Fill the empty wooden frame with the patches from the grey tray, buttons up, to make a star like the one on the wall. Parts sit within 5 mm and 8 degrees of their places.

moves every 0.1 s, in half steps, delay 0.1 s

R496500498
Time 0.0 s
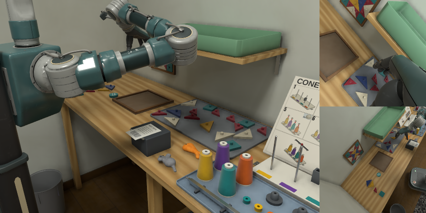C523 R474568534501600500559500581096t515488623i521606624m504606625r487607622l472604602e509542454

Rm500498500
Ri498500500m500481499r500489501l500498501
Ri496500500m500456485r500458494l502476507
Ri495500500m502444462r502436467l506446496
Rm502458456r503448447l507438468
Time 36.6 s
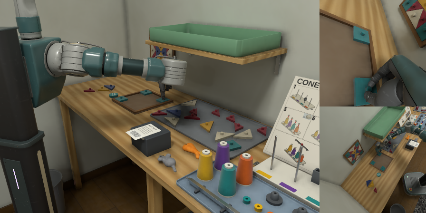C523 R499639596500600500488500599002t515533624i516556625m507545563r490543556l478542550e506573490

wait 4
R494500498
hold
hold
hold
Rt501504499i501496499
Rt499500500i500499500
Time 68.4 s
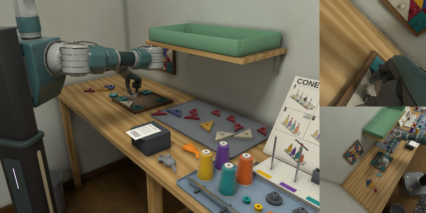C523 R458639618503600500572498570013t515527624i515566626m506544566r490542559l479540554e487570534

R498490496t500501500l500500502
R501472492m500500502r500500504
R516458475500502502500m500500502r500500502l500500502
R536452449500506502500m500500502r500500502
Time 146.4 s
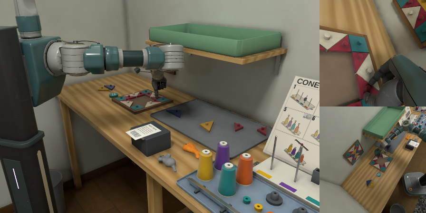C523 R491639603501600499507501600010t515529624i515564626m506545564r490541557l478541552e505562500

Rm500499507r500500503l501499506
Rm500500505r500500502
R496498496m500500505r500500502l500499504
R498484494r500500502l500500502e500492502
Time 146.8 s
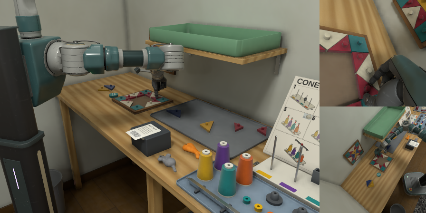C523 R491639603501600499507501600012t515528624i515566626m507543571r490540562l479540557e505562500

R505468488500504500500r500500502e502488496
R526460468500512500500r500500502e508486469
R548464444500520500500r500500502
R571480423500528500500
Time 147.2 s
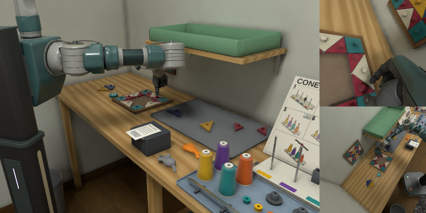C523 R493634602501600500508500600012t515528624i515566626m507543574r490540564l478539559e506560497

R582492410500532500500
R587500403500534502500
R589502401500536502500
R591502403500536500500
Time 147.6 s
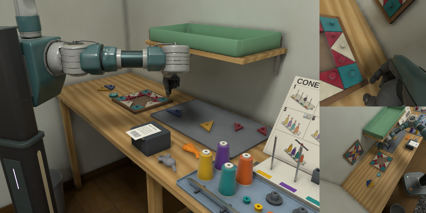C523 R508631586500600500528500596012t515528624i515566626m507543574r490540566l478539559e508559479

R589502403500536498500
R589500403500536500500
R589500403500536500500
R589500403500536500500
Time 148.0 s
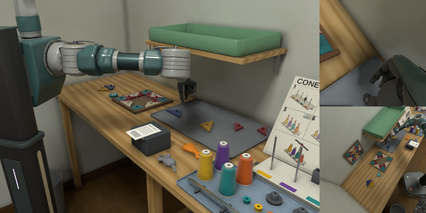C523 R529631565500600500553500584012t515528624i515566626m507543574r490540566l478539559e506559462

R589500403500536500500
R589500403500536500500
R589500405498536500500e492502478
R587502405498534500500
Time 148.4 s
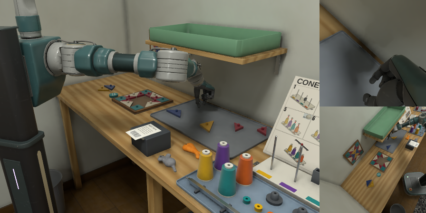C523 R548631545500600501573500568012t515528624i515566626m507543574r490540566l478539559e503557450

R587500405500534500500
R585500406500534498500
R582500410500534498500
R571500423500530500500
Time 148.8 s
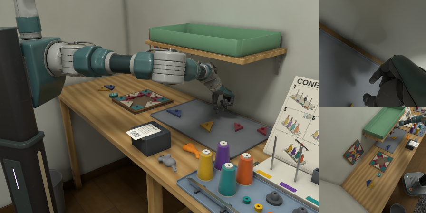C523 R564631529499600500586500552012t515528624i515566626m507543574r490540566l478539559e501557444

R556502438500524500500
R537504455500516500500
R522506468498512500500
R509504483
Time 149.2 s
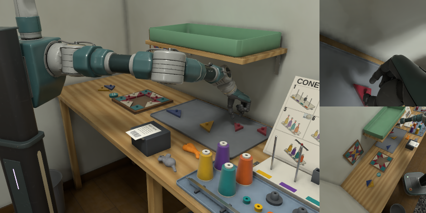C523 R579632513500600501594500533012t515528624i515566626m507543574r490540566l478539559e500556444

hold
hold
hold
R494510498
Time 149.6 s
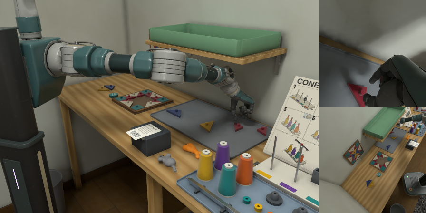C523 R581632511500600500595501531012t515528624i515566626m507543574r490540566l478539559e501556444

R496522498
R496530498
R494530498
R494524498
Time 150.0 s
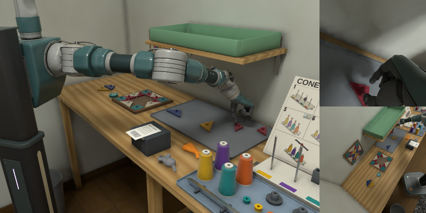C523 R581636511499600500595501531012t515528624i515566626m507543574r490540566l478539559e501557445

R494516498
hold
hold
hold
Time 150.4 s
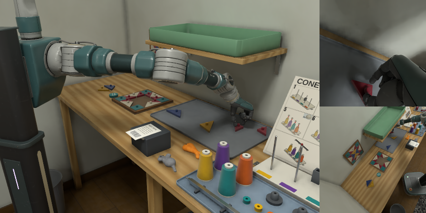C523 R581639511500600500595500531012t515528624i515566626m507543574r490540566l478539559e502557447

hold
hold
R492500501
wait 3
Rt500503500i500495499
Rt500505500i501493500
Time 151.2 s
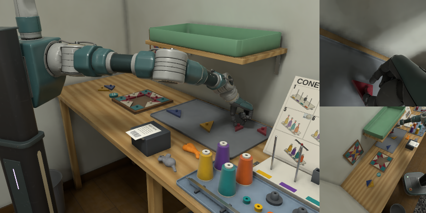C523 R581639512500600500595500531012t515528624i515566626m507543574r490540566l478539559e502557447

hold
Rt500505500i501495500
Rt500504500i501493500
Rt499504500
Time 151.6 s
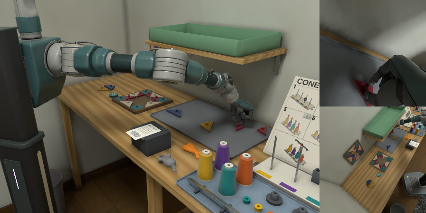C523 R581639512500600500595500531003t515533625i516559626m507543574r490540566l478539559e502557447

Rt500502499i500496498
Rt501507497i501493496m500500498r500501498l501500498
R492498499t501509497i501492496m500500497r500500497
R490482499t501510497i501492497m500500497l501500497
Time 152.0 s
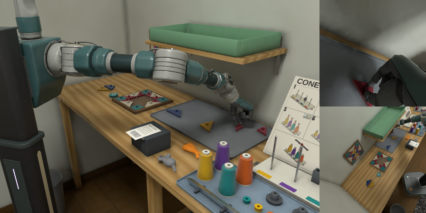C523 R581639511500600500595501531001t515534624i516557625m507543573r490540565l479540559e502557447

R484466503m500500497r500500497
R463458519m500500497r500500497l500500498
R436464535m500500497r500500497l500500498
R409478551
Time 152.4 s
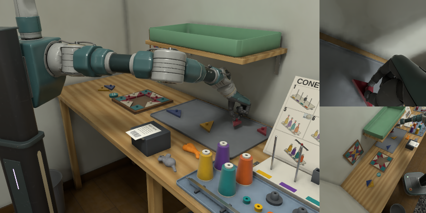C523 R577633514500600500595500531001t515534624i516557625m507544569r490540561l479540556e501556444

R392492562m500500497r500501497l500501498
R384500566500498500500
R385500568m500500497r500501497l500501498
R384498566
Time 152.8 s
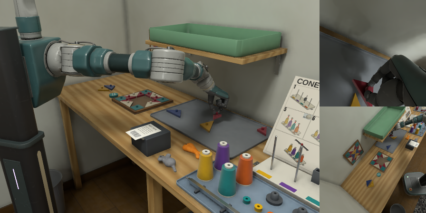C523 R556631526500600500595500531001t515534624i516557625m507544566r490541558l478541553e500555443

R385496568m500501498r500501498l500501498
R383494569
R385490568
R384490566m500501499r499502499
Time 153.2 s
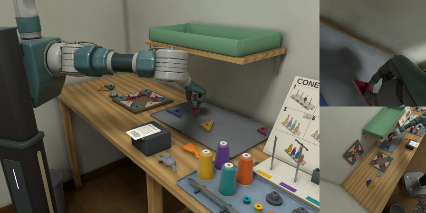C523 R534630540500600500595500531001t515534624i516557625m507545564r490542556l478542551e503556449

R384490566
R384496566500498502500
R384498566e517518599
R384500566e510514612
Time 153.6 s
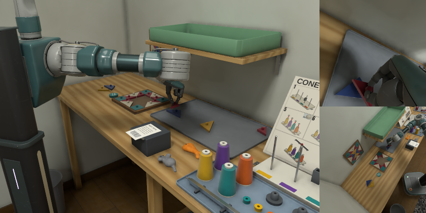C523 R511628554500600500595500532002t515534624i516557625m507546563r490543556l478542551e507560463

R385498568
R382502567
R384504566
R388506564e477520620
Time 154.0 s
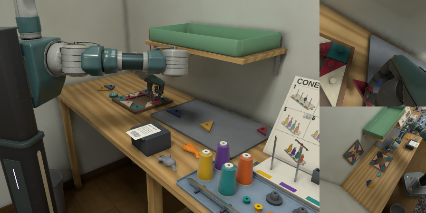C523 R488628567500600500595500532002t515534624i516557625m507546563r490543556l478542551e508563486

R392508562500498500500e470516612
R406510553
R423512542
R446510528
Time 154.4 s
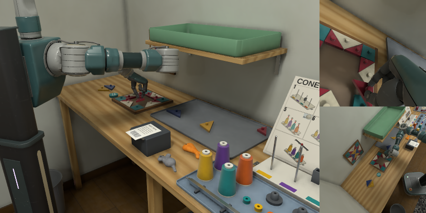C523 R469630579500600500594500533002t515534624i516557625m507546563r490543556l478542551e502567510

R463508519
R481504509
R490502503
hold
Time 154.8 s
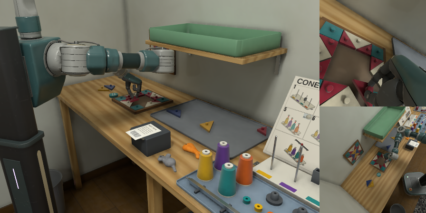C523 R463631583500600500594500533002t515534624i516557625m507546563r490543556l478542551e498570519

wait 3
R498502498
hold
hold
R498500498
hold
hold
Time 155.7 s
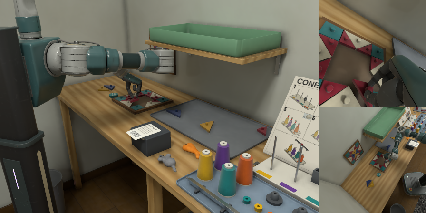C523 R463631583500600500594500533002t515534624i516557625m507546563r490543556l478542551e498570518

R498508496
R500518496
R500524496
R498524498
R496520498
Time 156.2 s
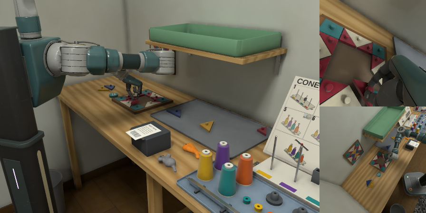C523 R463634583500600500594500533002t515534624i516557625m507546563r490543556l478542551e498571518

R496516498
R491508491
R487504485e504498494
R489504487
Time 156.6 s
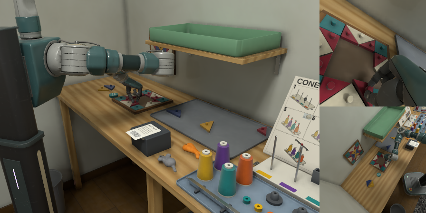C523 R463637582500600500594500533002t515534624i516557625m507546563r490543556l478542551e497573518

R494506494
R496506498
hold
hold
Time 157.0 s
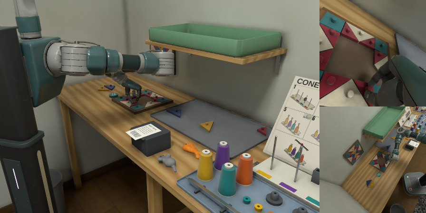C523 R462638581500600500594500533002t515535624i516557625m507546563r490543556l478542551e497572518

hold
Rt501504499i501495499
Rt500499500i500499500
Ri500501500
Rt500498500i500501499
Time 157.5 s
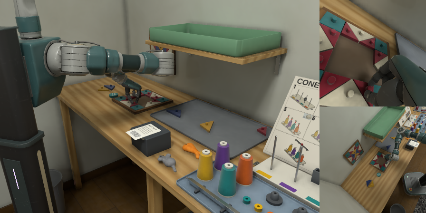C523 R462638581500600500594500533002t515535624i516559626m507546563r490543556l478542551e497572518

Rt500498500i500502499
Rt500497500i500502500
Rt500495500i499506500m500498503r500498504l501498502
Rm500499504r500499503l500499503
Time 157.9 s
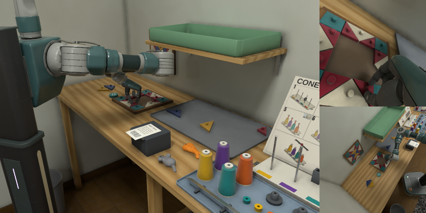C523 R462638581500600500594500533006t515532624i516561625m507546563r490543556l478542551e497572518

Rm500499507r500498507l501498506
Rm500500504r500500504
R500490498r500500504l500500503
R504474494500502500500m499500502r500500502l500500502
